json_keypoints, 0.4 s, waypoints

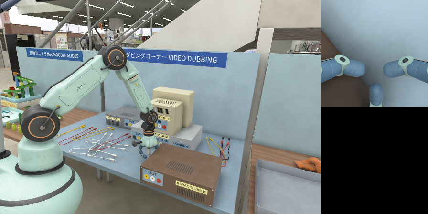R 398 -235 30, -1 -3 -100, 86 51 -3, 27, tips 0 -22 133, 18 10 132, -17 12 132. Base. Camera -428 -682 622, 87 41 -29, 43 -90 4
{"arm": {"points": [399.5, -232.0, 150.1, 377.7, -247.0, 30.7, 417.8, -223.3, 29.5], "thumb": [0.0, -22.1, 132.8], "index": [17.9, 10.5, 132.2], "middle": [-17.1, 12.4, 132.5]}, "base": [0.0, 0.0, 0.000]}

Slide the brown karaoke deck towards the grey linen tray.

{"arm": {"points": [385.1, -283.9, 151.2, 363.3, -296.2, 31.3, 406.3, -272.3, 31.1], "thumb": [0.0, -22.0, 133.8], "index": [18.7, 10.3, 132.3], "middle": [-24.8, 2.4, 132.5]}, "base": [0.0, 0.1, 0.000]}
